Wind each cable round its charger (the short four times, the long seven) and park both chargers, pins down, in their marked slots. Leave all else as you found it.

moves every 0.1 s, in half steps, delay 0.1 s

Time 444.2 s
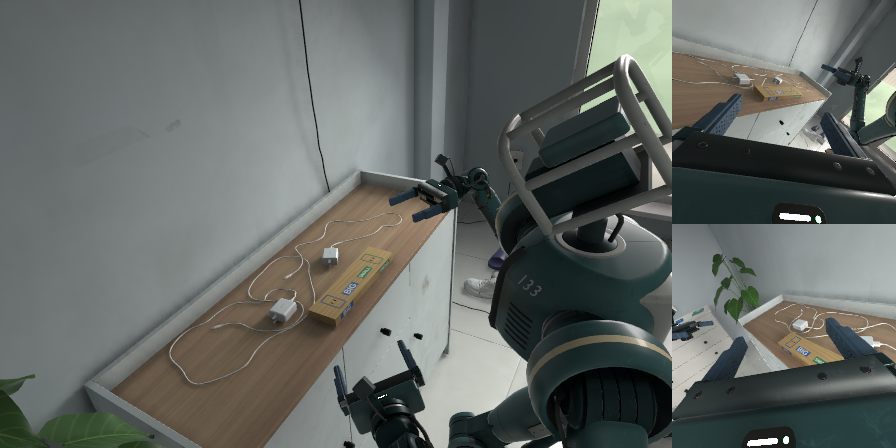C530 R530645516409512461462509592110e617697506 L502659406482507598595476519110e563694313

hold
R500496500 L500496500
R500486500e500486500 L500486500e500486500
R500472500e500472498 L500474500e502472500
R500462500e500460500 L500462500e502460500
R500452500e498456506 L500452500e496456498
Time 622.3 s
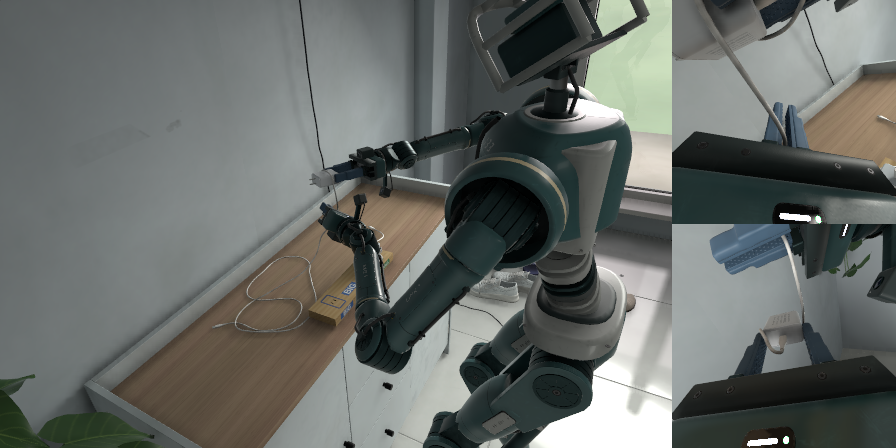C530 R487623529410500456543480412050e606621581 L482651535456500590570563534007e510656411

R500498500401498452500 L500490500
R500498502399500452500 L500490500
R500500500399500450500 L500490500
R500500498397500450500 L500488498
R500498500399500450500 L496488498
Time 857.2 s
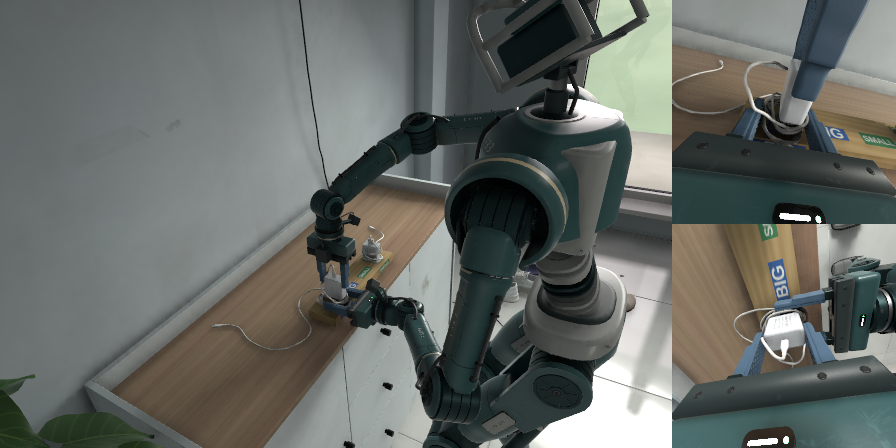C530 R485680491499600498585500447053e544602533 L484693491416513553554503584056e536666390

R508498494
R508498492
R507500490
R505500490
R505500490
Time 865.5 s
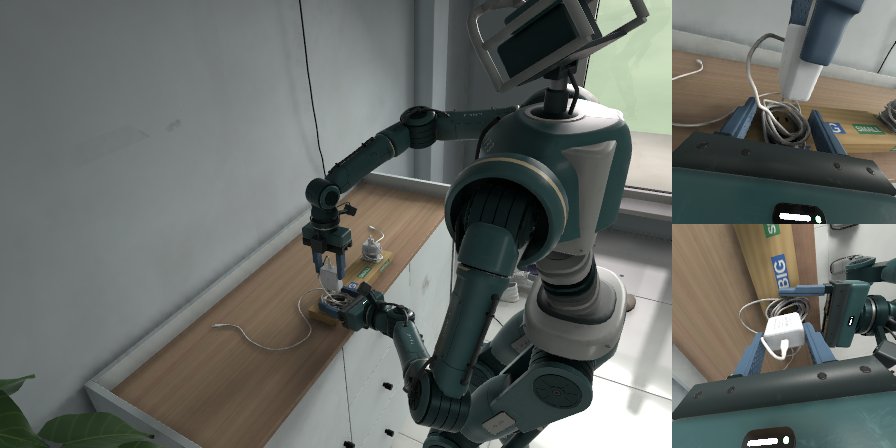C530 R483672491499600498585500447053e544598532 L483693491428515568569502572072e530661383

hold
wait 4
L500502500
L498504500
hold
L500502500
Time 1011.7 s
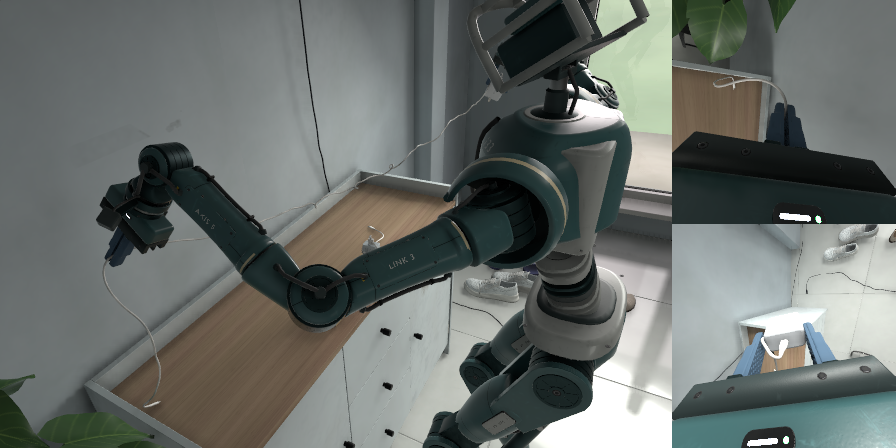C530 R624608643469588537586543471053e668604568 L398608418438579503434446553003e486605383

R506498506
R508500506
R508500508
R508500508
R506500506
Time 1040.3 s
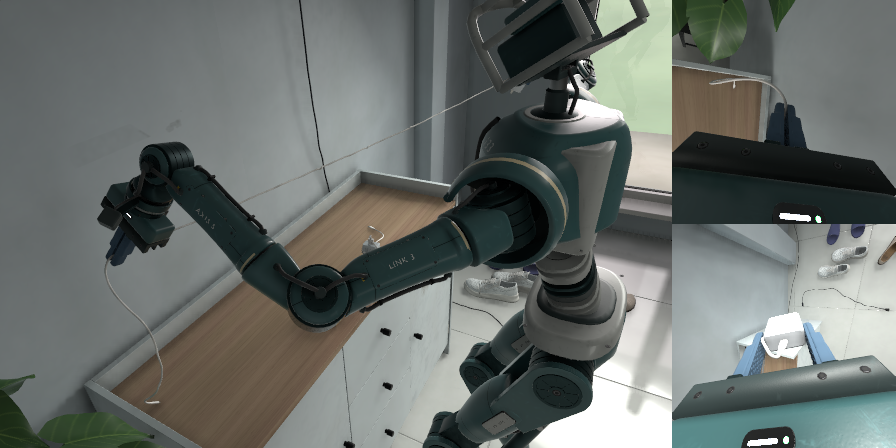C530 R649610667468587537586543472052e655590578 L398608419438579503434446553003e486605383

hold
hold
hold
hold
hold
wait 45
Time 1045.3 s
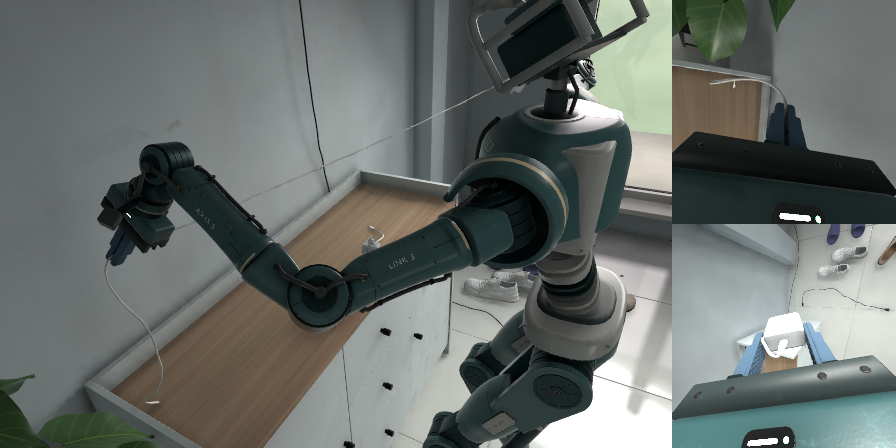C530 R649610667468587537586543472052e655590578 L398608419438579503434446553003e486605383

hold
hold
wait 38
L498500500
L496502500
L494502500
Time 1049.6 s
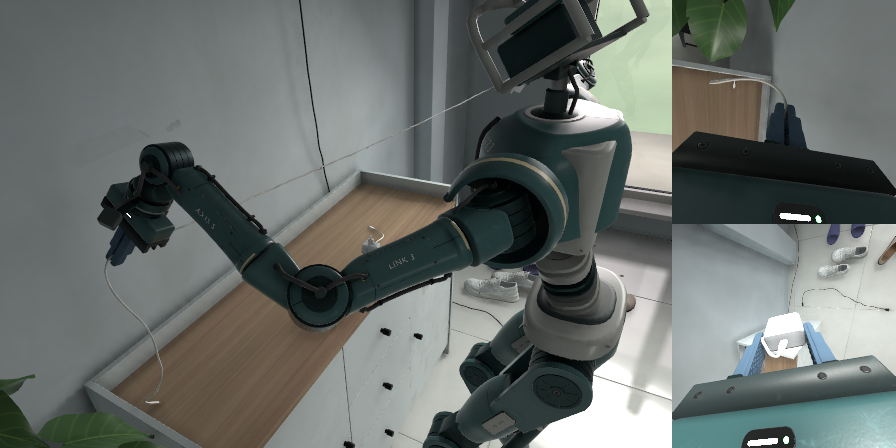C530 R649610667468587537586543472052e655590578 L398608419438579503434446553003e486605383

L496500498
L498498496
L498498496
L498500496
hold
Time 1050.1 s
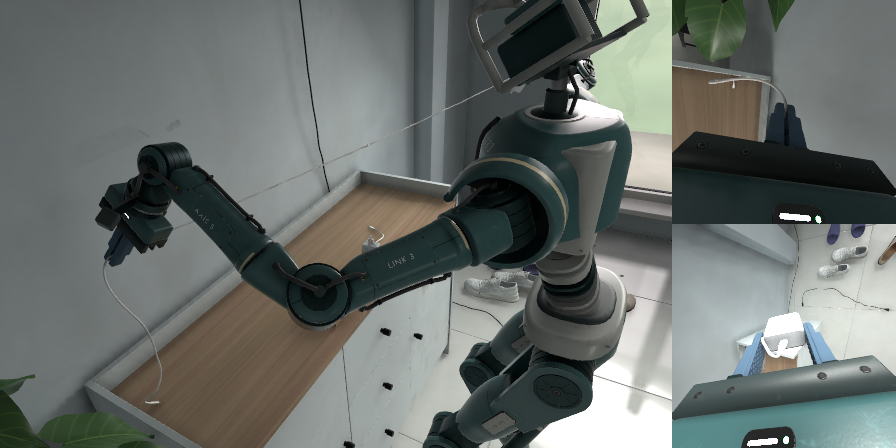C530 R649610667468587537586543472052e655590578 L397608418438579503434446553003e485605384

L496500496
hold
hold
L498500496
hold
L496500494
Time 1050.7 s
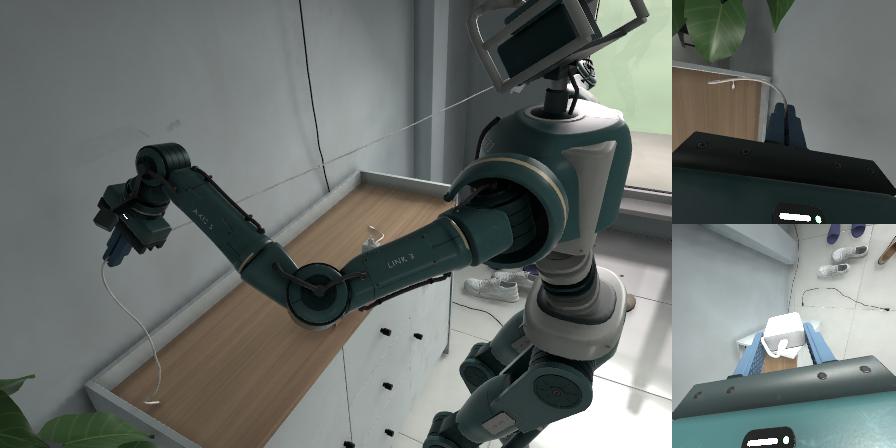C530 R649610667468587537586543472052e655590578 L397608418438579503434446553003e485605384

hold
L496500496
hold
L496500494
hold
L498500494
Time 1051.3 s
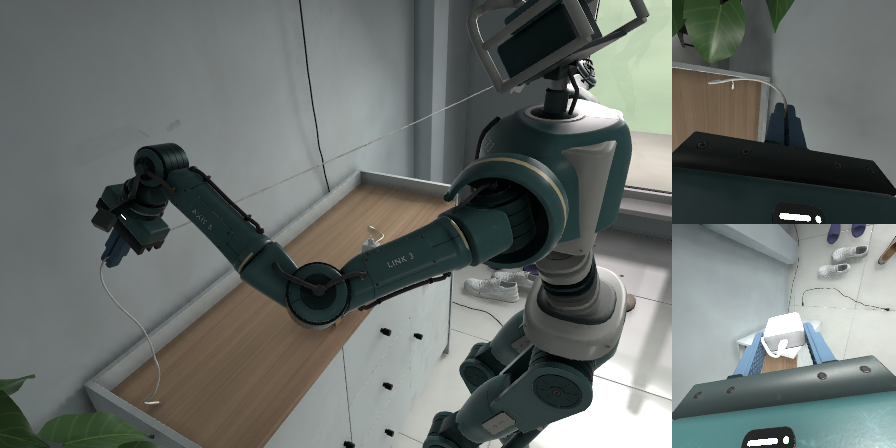C530 R649610666468587536586543472052e655590578 L396608418438579503434446553003e485605384

L498500494
L496500494
L496500494
L496500494
L496500492
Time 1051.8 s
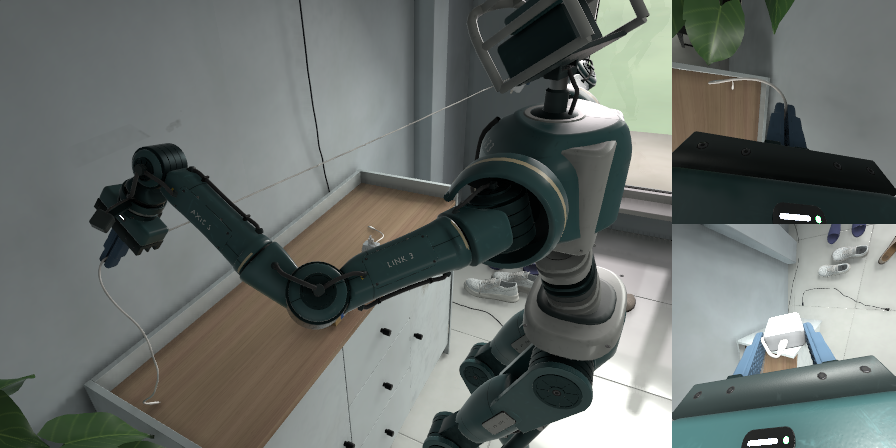C530 R649610666468587536586543472052e655590578 L396608418438579503434446553003e485605384

hold
R500500500500500500500 L500500500500500500500
L502500500
hold
hold
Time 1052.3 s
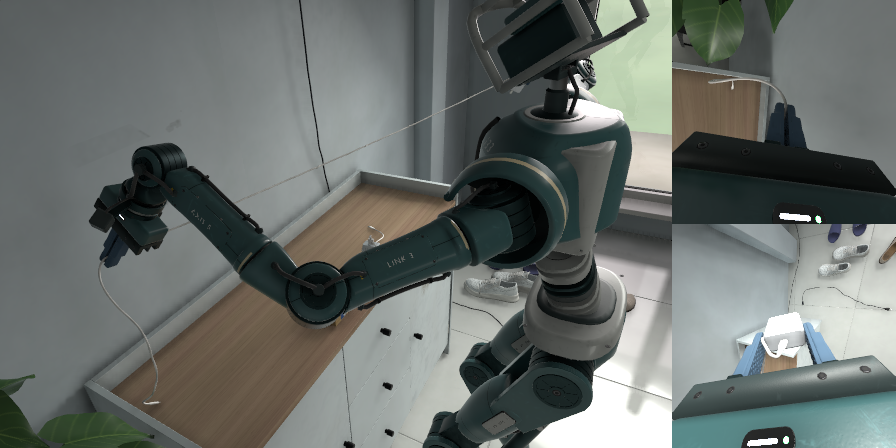C530 R649610666467587536586543473052e655590578 L396608418438579503435446553003e485605384

hold
hold
hold
hold
hold
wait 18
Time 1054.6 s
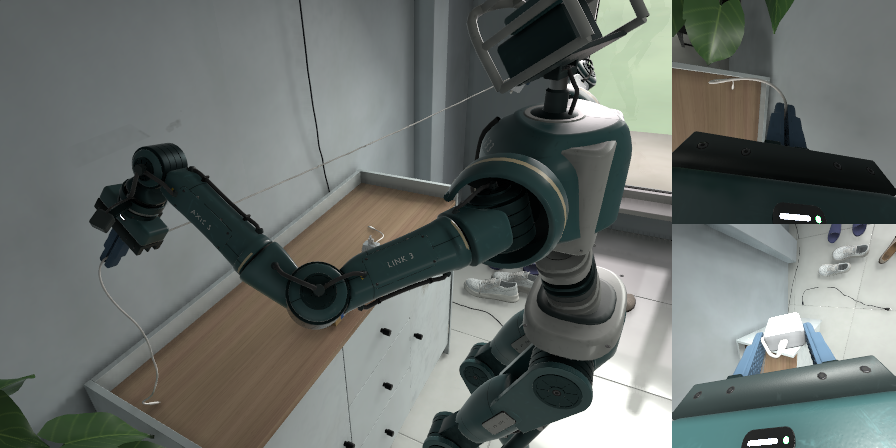C530 R649610666467587536586543473053e655590578 L396608418438579503434446553003e485605384

hold
hold
hold
hold
hold
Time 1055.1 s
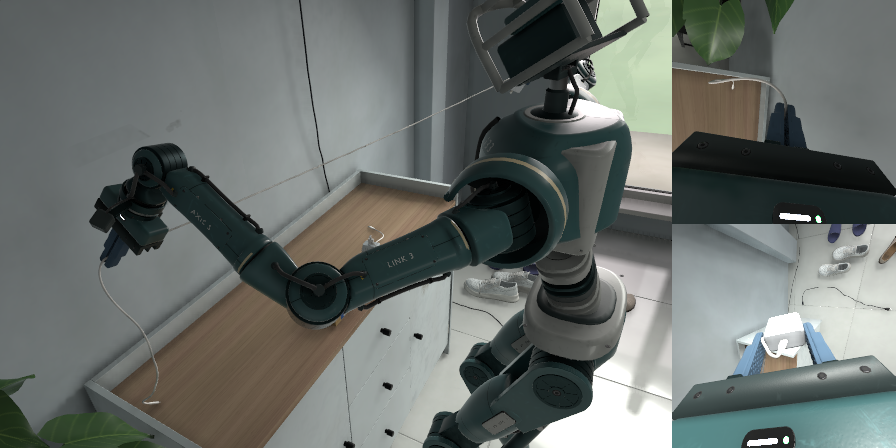C530 R649610666467587536586543473053e655590578 L396608418438579503434446553003e485605384

hold
hold
hold
hold
hold
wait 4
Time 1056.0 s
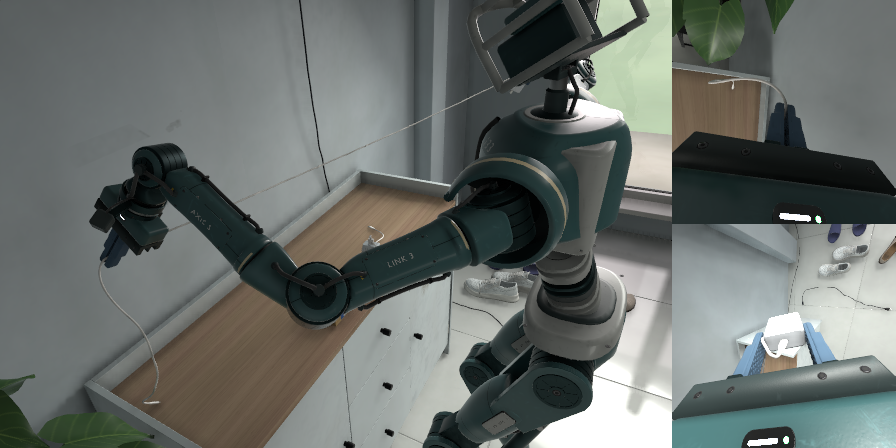C530 R649610666467587536586543473053e655590578 L396608418438579503434446553003e485605384

hold
hold
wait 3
R500498500
R494494498
R486490497
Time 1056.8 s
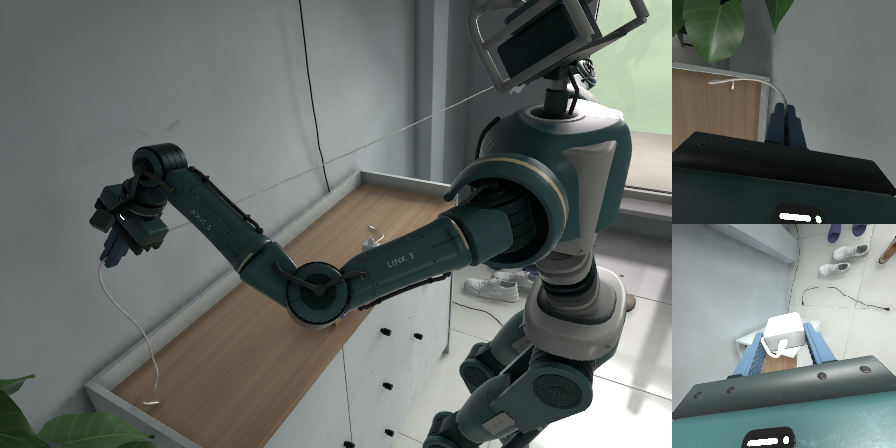C530 R649610666467587536586543473053e655590578 L396608418438579503434446553003e485605384

R478484495502502502500
R472480494504500502500
R469478492504500502500
R467478490
R467478490502500502500
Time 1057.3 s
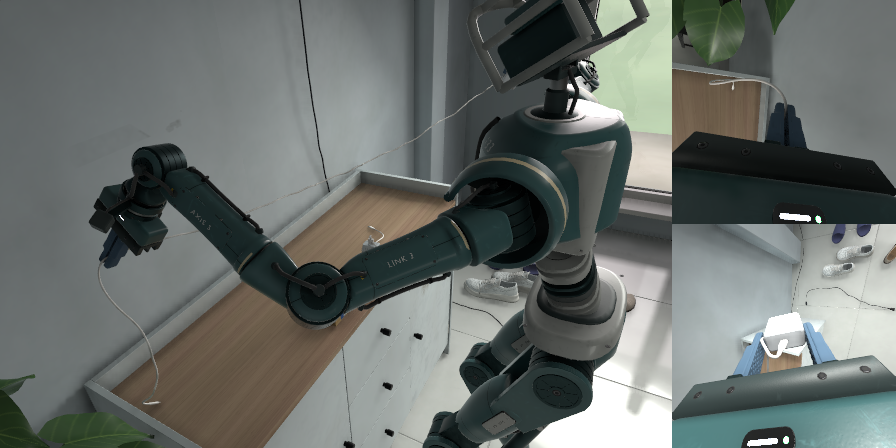C530 R643606665467586538585545473053e657592577 L396608417438579503434446553003e485605384

R469478492
R469478492502500502500
R467476492502500504500
R469478492
R469478492502500502500
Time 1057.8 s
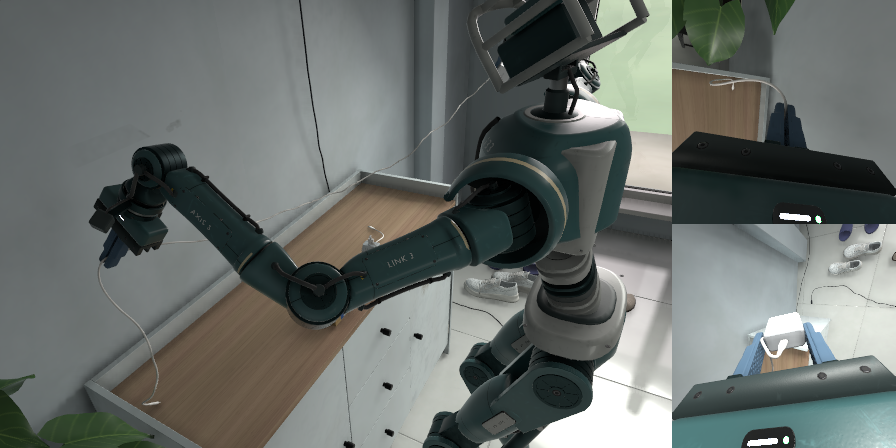C530 R634600662466585540584547474053e657592576 L396608417438579503434446553003e485605384

R467478492504500502500
R467478492
R469478492502500502500
R469476492502500502500
R469478492502500502500
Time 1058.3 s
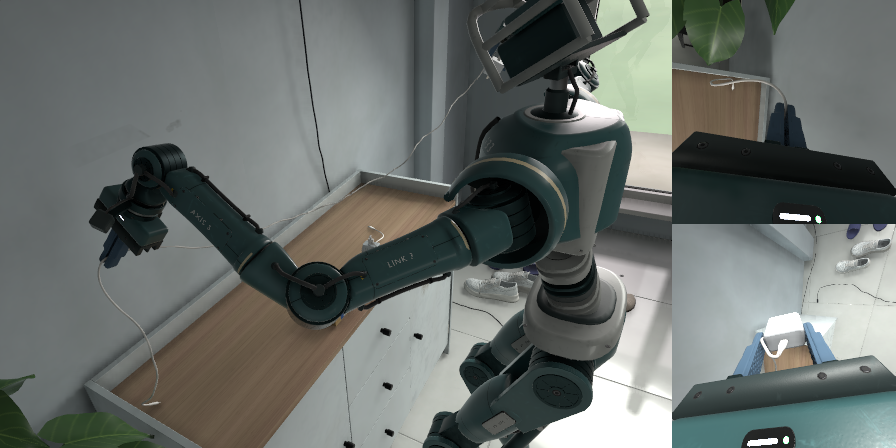C530 R626594660464584542584548475053e656591577 L396608417438579503434446553003e485605384

R467478492502500502500 L500500498
R472480494502500502500
R476482493502500502500
R482486495
R488490497
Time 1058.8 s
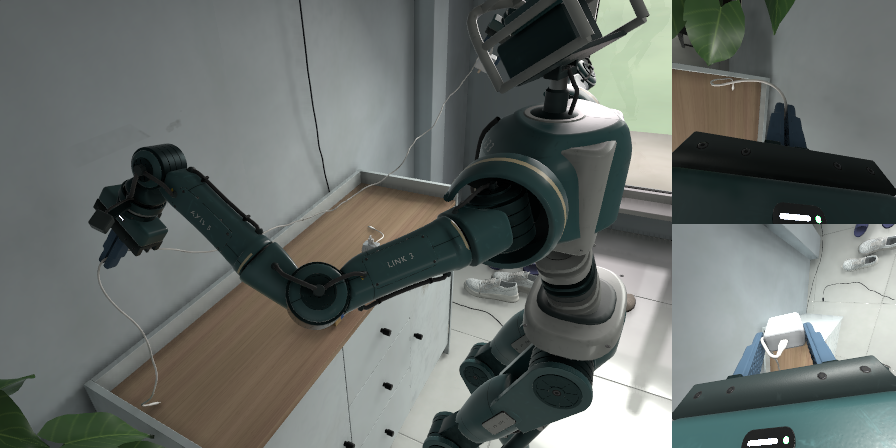C530 R617588658463582543583550475053e654589578 L396608417438579503434446553003e485605384

R494496498
hold
hold
hold
hold
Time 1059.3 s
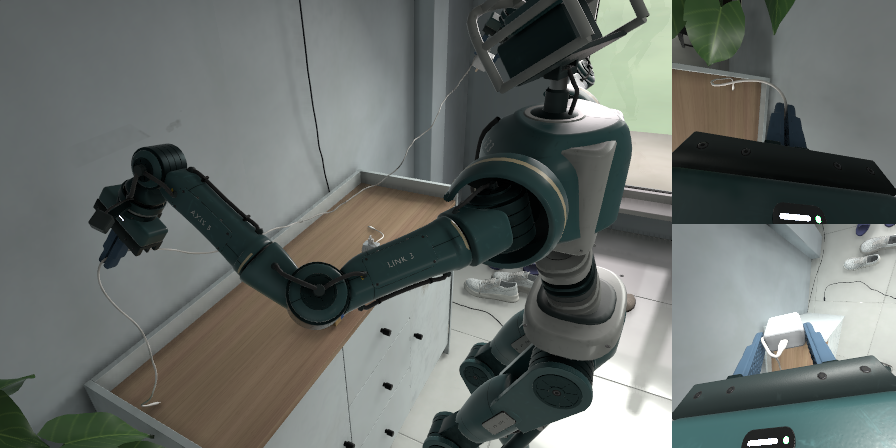C530 R616587658463582543583550476053e654589578 L396608417438579503434446553003e485605384

hold
hold
hold
hold
hold
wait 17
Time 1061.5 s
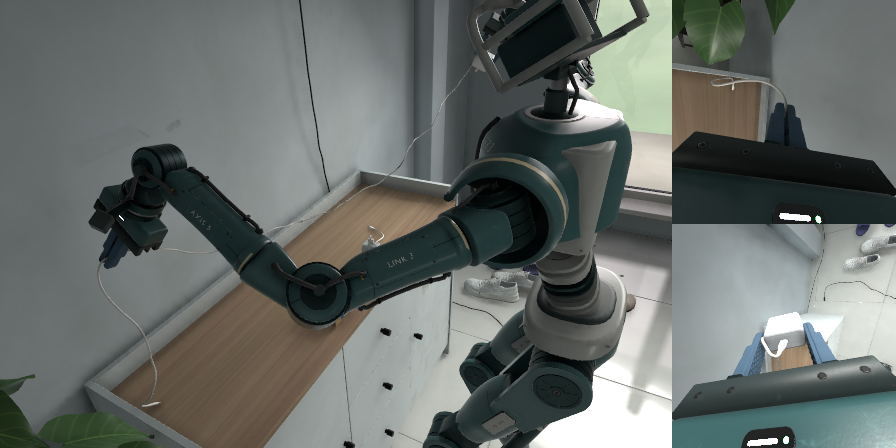C530 R616587658463582543583550476053e654589578 L396608417438579503434446553003e485605384

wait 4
R486492501502504504500 L500494504500500502500
R470484502505506510500 L503486510
R452478501507508514500 L503476514502500504500
R438474502507508518500 L503472516502500506500
R432470500507510520500 L501468518502500506500
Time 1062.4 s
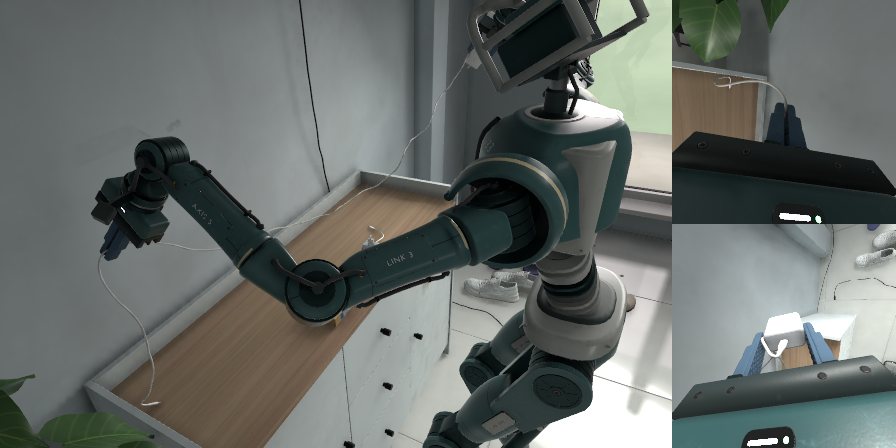C530 R609584658459578548578557473053e654589578 L396605419436577504436444553003e485604385

R434470500507510520500 L501470518502500506500
R434470500507510518500 L503470518502500506500
R434470498505510518500 L503470518502502506500
R434470498505510520500 L503470518502502504500
R434470500507510520500 L503470518502500504500
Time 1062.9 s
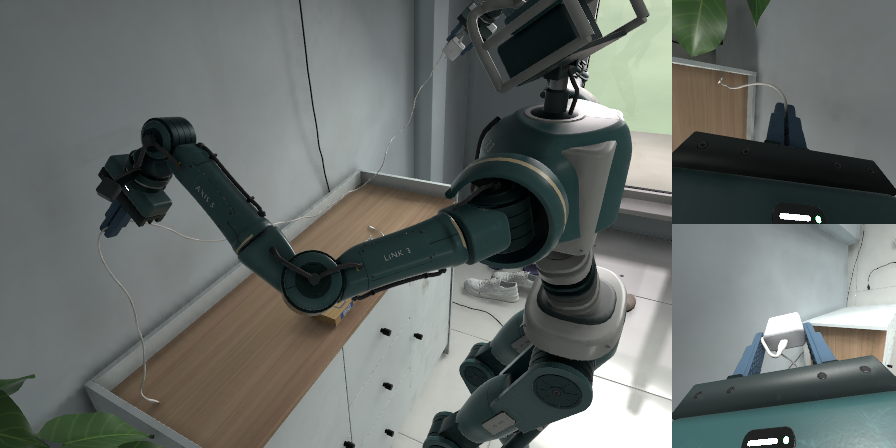C530 R590576658452567556563571470053e650587580 L397596424432574506439440552003e484602388

R436470500507510518500 L503468518502500506500
R434470496507508518500e486486503 L503468518502500506500
R435472492509506516500 L501470516502500506500
R435472488509504514500 L501470518502500506500
R435478484509500512500 L501468520504502506500
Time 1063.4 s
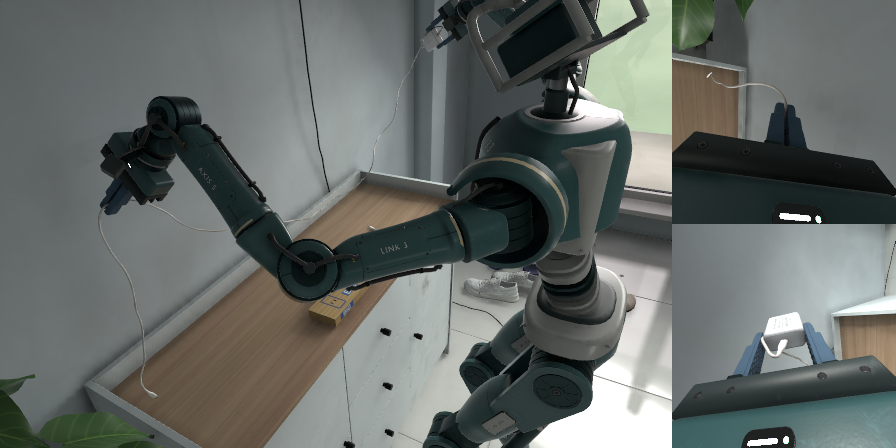C530 R573568657447555565549582471053e646584581 L397588429429570507442436551003e482599391

R435480480511498509500 L501470518504502506500
R438482473510494507500 L501470516504500508500
R438484467510490505500 L501468518504500508500
R440488463512488501500 L499468518504502506500
R440490461512486499500 L499468518504502508500
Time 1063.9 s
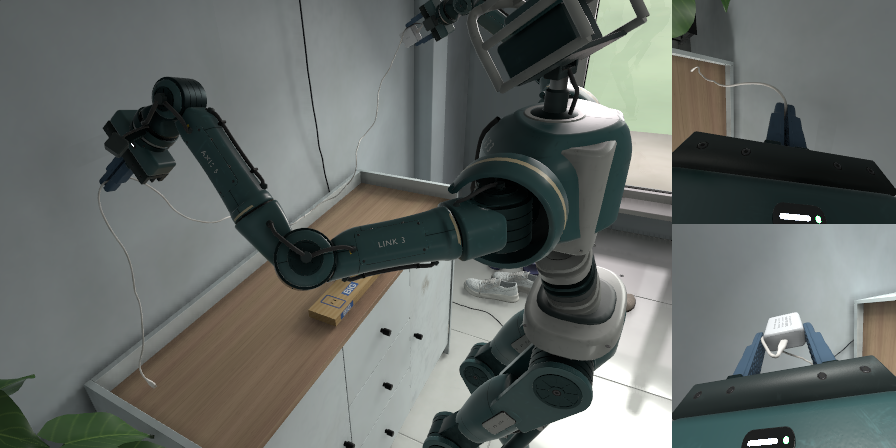C530 R555563650440545566544588481053e641583583 L397579434425565510447431549003e481596395

R442490461512486501500 L499470518506502508500
R442490459512486501500 L497470518506502508500
R442492461512486499500 L497470514506502508500
R442490461512486499500e478486503 L499474512504502508500
R442490459512486499500e482486501 L499482510504502506500
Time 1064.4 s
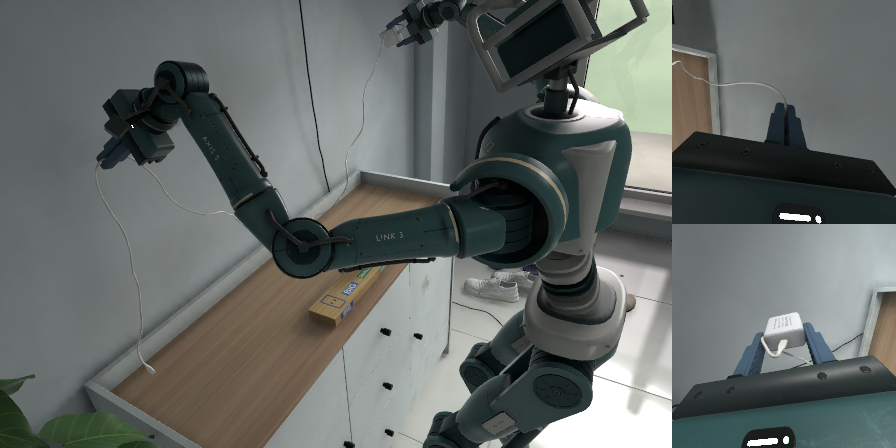C530 R539561640432538563546589497053e636581584 L397571439421559515453425546003e481594398

R441490457512486499500 L498488508
R442492459512486499500 L498492504
R442490459512486499500
R442490459512486499500
R442490459512484501500
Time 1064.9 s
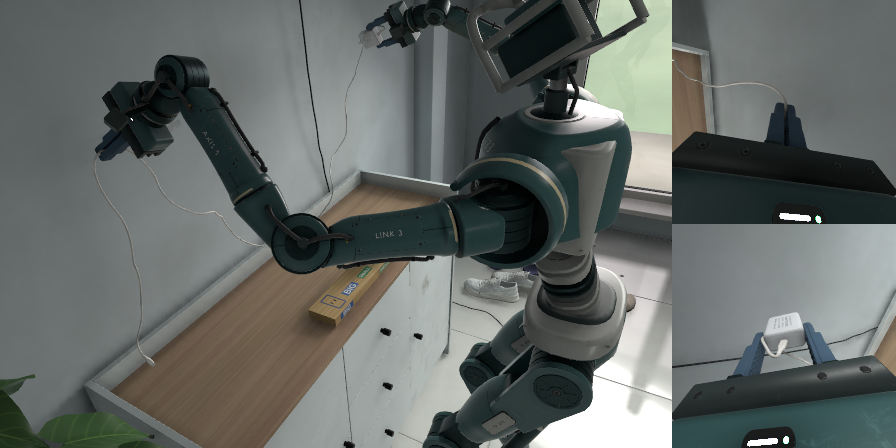C530 R521558627424531557546587515053e627578585 L396569440420557517454423545003e480593399

R442492459512486501500
R444492461512486499500
R448492463512488499500
R454492469510488499500
R467494476508492500500e482488497
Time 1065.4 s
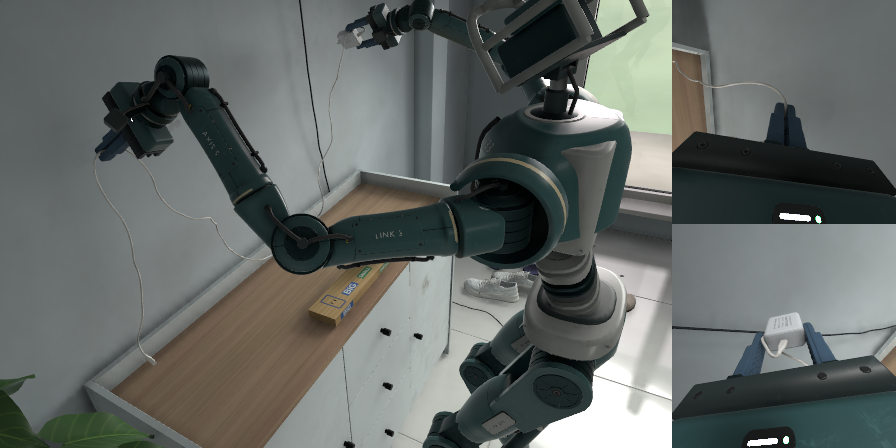C530 R506556617417526550544585529053e619576585 L396569440420557517454423545003e480593399

R477496483506494502500
R489498491
hold
hold
hold
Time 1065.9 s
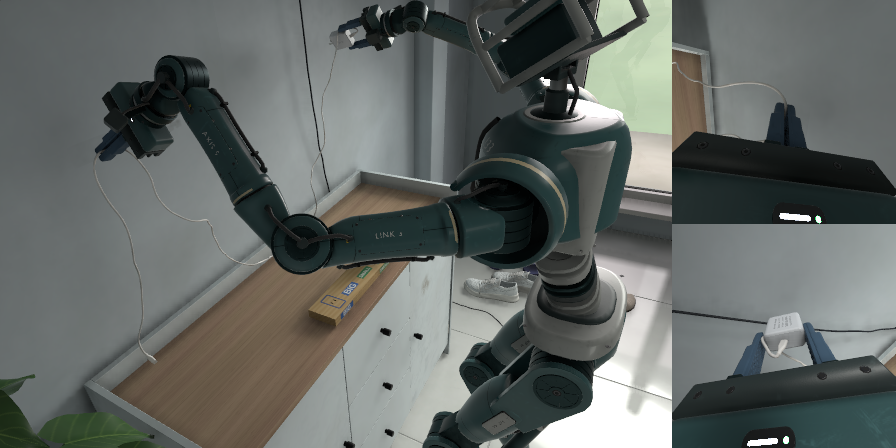C530 R503555615416524548543584533053e617575584 L396569440420557517454423545003e480593399

hold
hold
hold
hold
hold
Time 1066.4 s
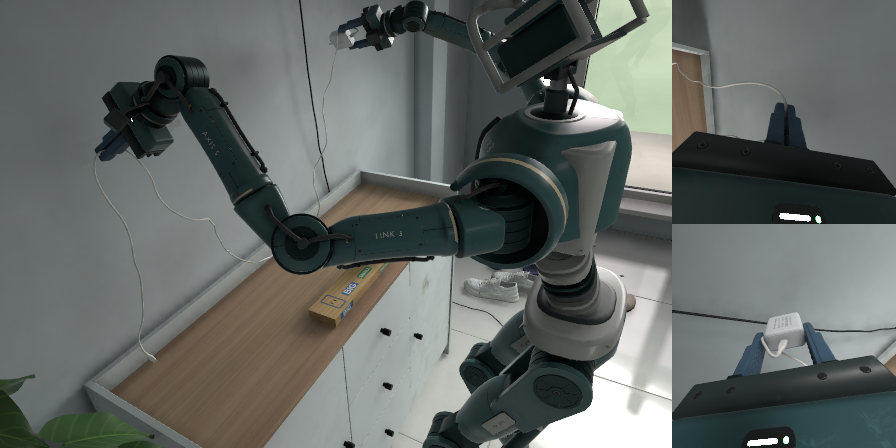C530 R503555615416524548543584533053e617575584 L396569440420557517454423545003e480593399

hold
hold
hold
hold
hold
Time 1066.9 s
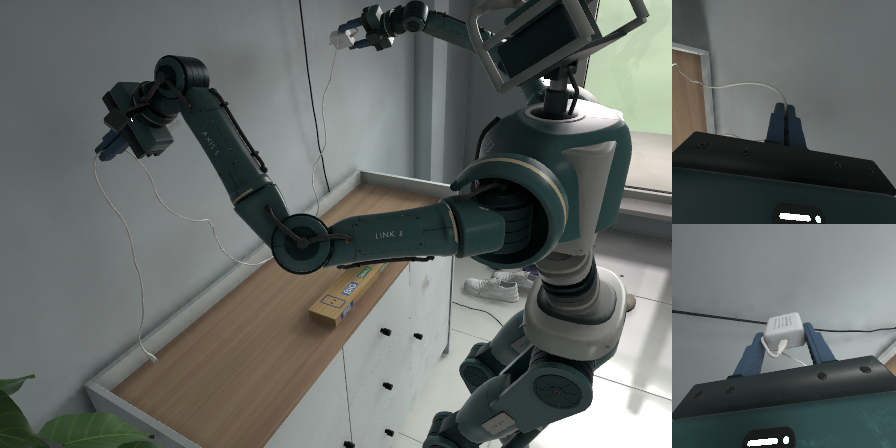C530 R503555615416524548543584533053e617575584 L396569440420557517454423545003e480593399

hold
hold
hold
hold
hold
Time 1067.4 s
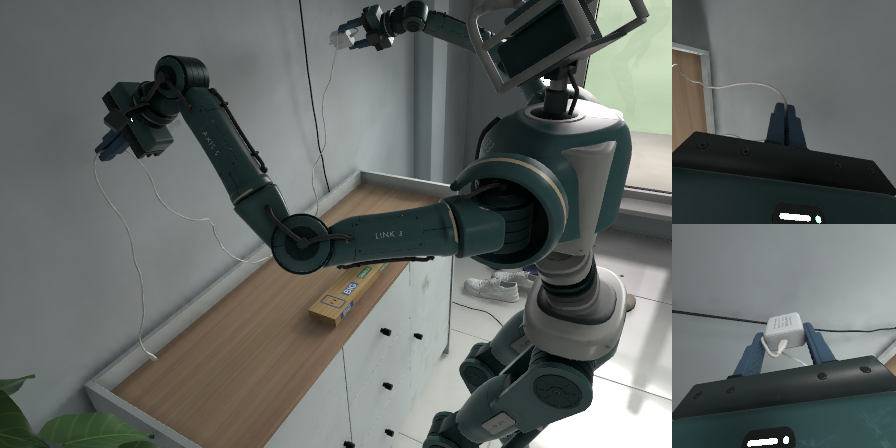C530 R503555615416524548543584533053e617575584 L396569440420557517454423545003e480593399

hold
hold
hold
hold
hold
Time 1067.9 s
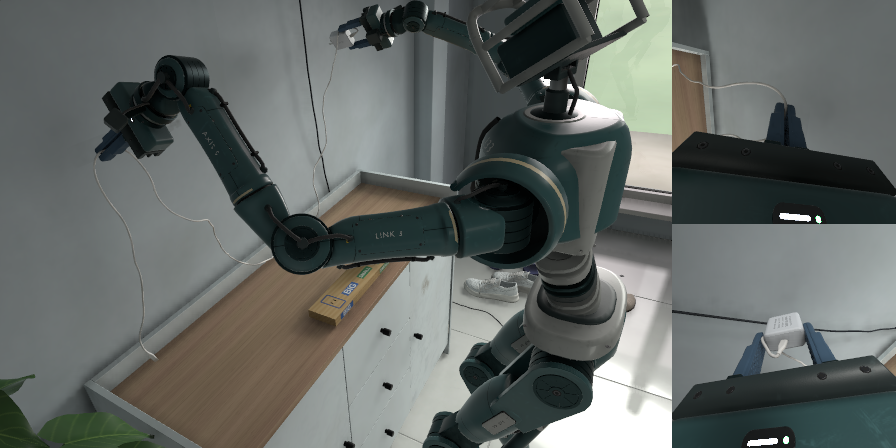C530 R503555615416524548543584533053e617575584 L396569440420557517454423545003e480593399

hold
hold
hold
hold
hold
